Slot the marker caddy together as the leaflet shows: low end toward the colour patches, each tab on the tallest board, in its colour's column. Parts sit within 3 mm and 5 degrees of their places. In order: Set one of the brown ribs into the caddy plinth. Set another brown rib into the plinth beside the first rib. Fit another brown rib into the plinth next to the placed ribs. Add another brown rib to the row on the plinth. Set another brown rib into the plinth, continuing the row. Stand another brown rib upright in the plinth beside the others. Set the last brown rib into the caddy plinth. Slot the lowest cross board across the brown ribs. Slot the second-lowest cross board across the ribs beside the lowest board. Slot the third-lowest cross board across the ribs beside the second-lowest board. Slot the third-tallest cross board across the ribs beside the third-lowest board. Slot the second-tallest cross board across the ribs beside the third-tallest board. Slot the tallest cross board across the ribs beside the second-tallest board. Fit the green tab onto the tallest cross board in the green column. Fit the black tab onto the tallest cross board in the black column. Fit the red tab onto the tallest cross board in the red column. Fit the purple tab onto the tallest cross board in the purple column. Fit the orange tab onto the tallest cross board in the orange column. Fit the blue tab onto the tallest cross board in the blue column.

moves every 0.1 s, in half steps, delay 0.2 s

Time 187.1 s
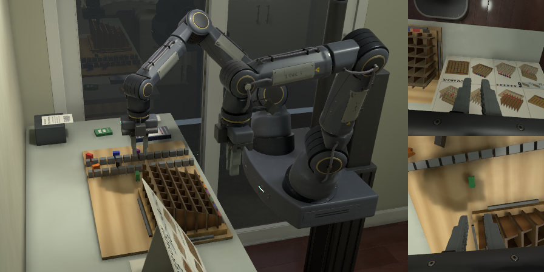C528 R457717616500600500598500522023e498626674 L523664511500600500528500404014e597598538

R498544512
R502518501
hold
hold
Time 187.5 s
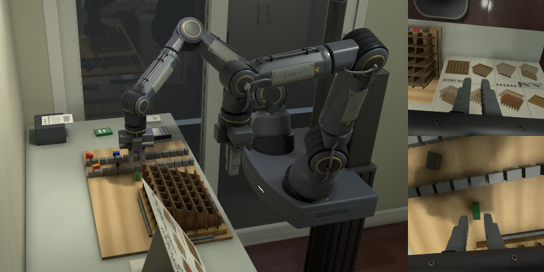C528 R454733624501600500598500520023e494633677 L523664511500600500528500404014e597598538

hold
hold
hold
R501498498
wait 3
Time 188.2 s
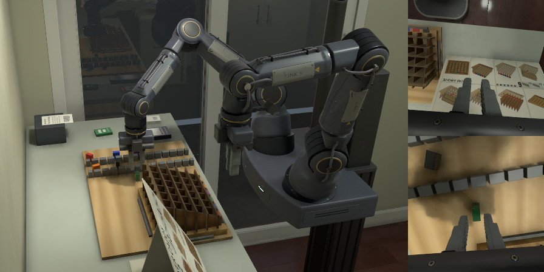C528 R454734623500600500598500520023e494634677 L523664511500600500528500404014e597598538

R503514500
R503528502
R503534502
R500530503
R502520501
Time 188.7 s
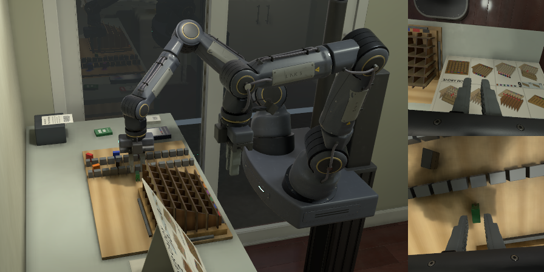C528 R454737623500600500598500520023e493635676 L523664511500600500528500404014e597598538

hold
hold
R502498501500500500477
hold
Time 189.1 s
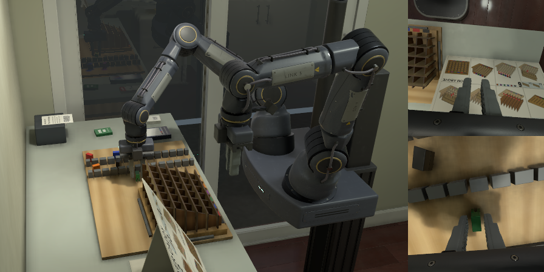C528 R454741623500600500598500520023e491637676 L523664511500600500528500404014e597598538

hold
hold
hold
hold
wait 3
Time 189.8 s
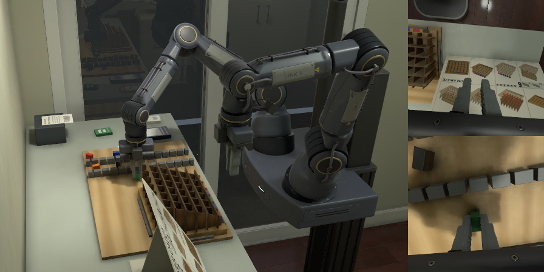C528 R454741623501600500598500520012e491637676 L523664511500600500528500404014e597598538

hold
R503484500
R503466500
R502436501
R503410500
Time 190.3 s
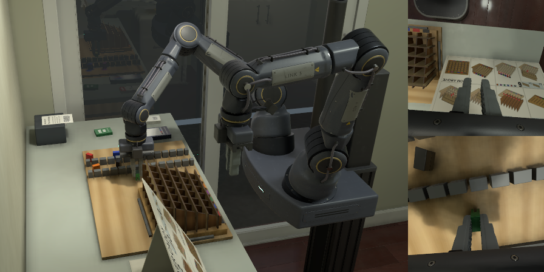C528 R454738623500600500598500520012e492636676 L523664511500600500528500404014e597598538

R507390488
R512382472500498500500e531458497
R521394445500496500500
R530414421500496500500
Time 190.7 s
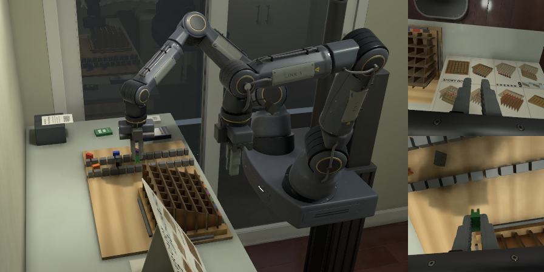C528 R454720622500600500598500520012e497628677 L523664511500600500528500404014e597598538

R539444403500496500500
R543470391500494500500
R545490390500494500500
R541496394500494500500
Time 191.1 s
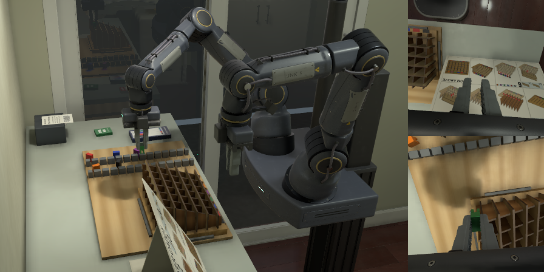C528 R462704601500600500597500524012e500623666 L523664511500600500528500404014e597598538

R536502406
R531508423497496500500e489522443
R521516448
R511522473
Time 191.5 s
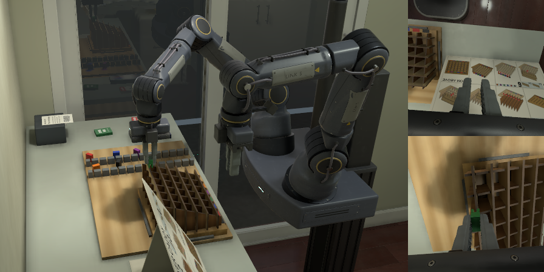C528 R469704583500600500596500527012e499625654 L523664511500600500528500404014e597598538

R505516491500500500500
hold
hold
hold
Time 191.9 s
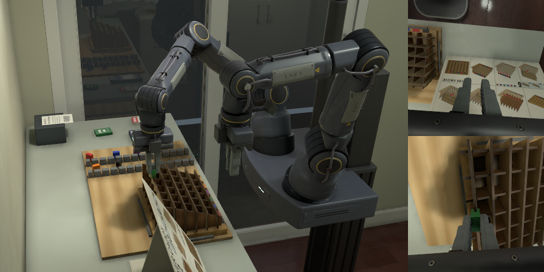C528 R471707577500600500596500528012e497628648 L523664511500600500528500404014e597598538

hold
hold
R502500504
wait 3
R500500503
R500502503500498500500
R500506503
R502508501
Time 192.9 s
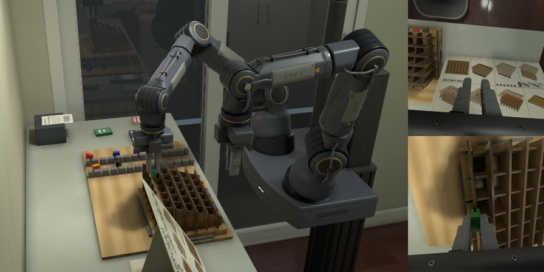C528 R471708577500600500596500528012e497628648 L523664511500600500528500404014e597598538

R502508501
R502508501
R502510504
R502510504
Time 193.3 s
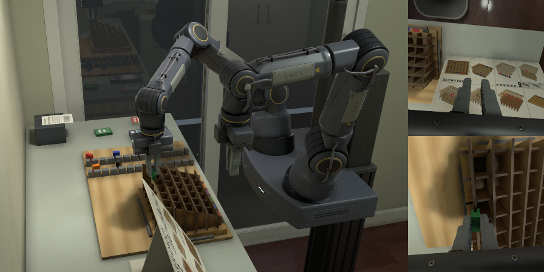C528 R471709577500600500596500529012e497629648 L523664511500600500528500404014e597598538

R502508501
R502508501
R502506501499500502510
hold
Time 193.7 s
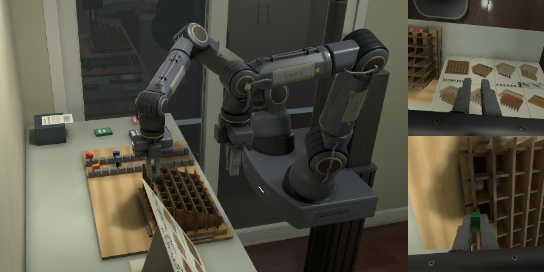C528 R471712577500600500596500529012e496630648 L523664511500600500528500404014e597598538

hold
hold
R500500503
hold
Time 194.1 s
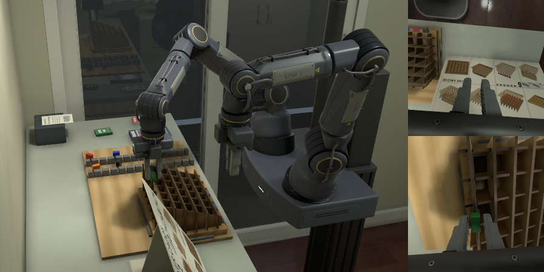C528 R471713577500600499596500529022e496630648 L523664511500600500528500404014e597598538

hold
hold
R503484502
R503470502
R499458504
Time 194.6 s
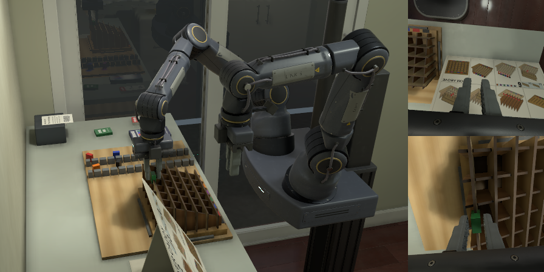C528 R471713577500600500596500529022e496630648 L523664511500600500528500404014e597598538

R497460510500502500500
R486472530500506500500
R473488553500512500500
R458498582500518500500
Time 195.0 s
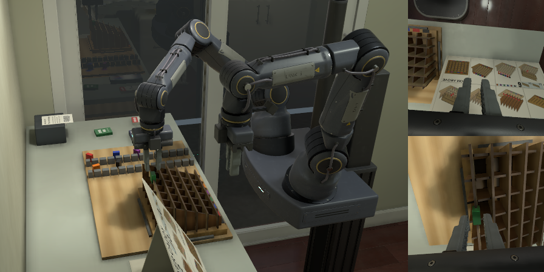C528 R470705578500600499596500528022e498627649 L523664511500600500528500404014e597598538

R449500600500520500500e499496568
R444500609500522500500
R443502613500524500500
R441514612500524500500
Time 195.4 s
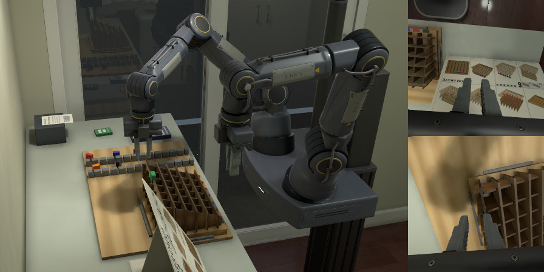C528 R461704596500600500599500516022e499625660 L523664511500600500528500404014e597598538

R443532610501524498500
R444562609500524500500
R445588607500522500500
R448602604500522500500
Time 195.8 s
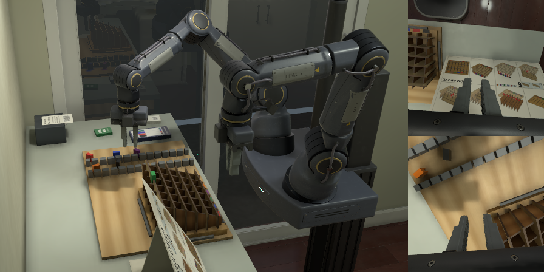C528 R448709619500600500600500498022e499625672 L523664511500600500528500404014e597598538

R453596588502518501500e471556533
R466572565502514501500
R481546543500510500500
R492516517
